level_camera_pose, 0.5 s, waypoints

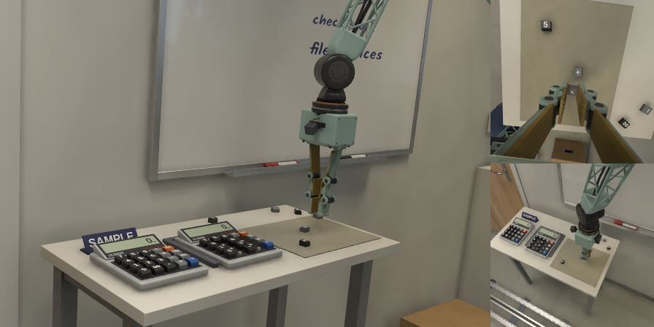R 218 379 1508, -1 100 0, -66 0 75, 19. Base. Camera 1248, 1 19 98, 100 -8 0
R554595627499600500434500575019 B500500500

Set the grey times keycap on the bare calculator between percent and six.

R532591604500600500400500510000
